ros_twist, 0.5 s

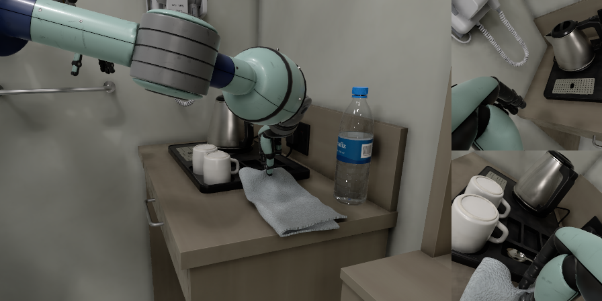R 569 -525 864, 8 6 -100, 85 52 10, 0, tips 9 36 124, 17 53 126, 7 45 62, -10 43 55. L 483 -84 1092, 0 0 -100, -100 0 0, 96, tips 15 12 123, 21 -106 124, 4 -106 125, -13 -107 122. Camera -191 -787 1135, 86 42 -27, 44 -90 0

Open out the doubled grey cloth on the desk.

right_twist: {linear: {x: -0.014, y: -0.009, z: -0.070}, angular: {x: 0.00, y: 0.00, z: 0.00}}
right_gripper: {position: 0.000}
right_thumb: {thumb_x: 0.000, thumb_y: 0.000, thumb_z: 0.000}
right_index: {index_x: 0.000, index_y: 0.000, index_z: 0.000}
right_middle: {middle_x: 0.000, middle_y: 0.000, middle_z: 0.000}
right_ring: {ring_x: 0.000, ring_y: 0.000, ring_z: 0.000}
left_twist: {linear: {x: 0.000, y: 0.000, z: 0.000}, angular: {x: 0.00, y: 0.00, z: 0.00}}
left_gripper: {position: 0.096}
left_thumb: {thumb_x: 0.000, thumb_y: 0.000, thumb_z: 0.000}
left_index: {index_x: 0.000, index_y: 0.000, index_z: 0.000}
left_middle: {middle_x: 0.000, middle_y: 0.000, middle_z: 0.000}
left_ring: {ring_x: 0.000, ring_y: 0.000, ring_z: 0.000}
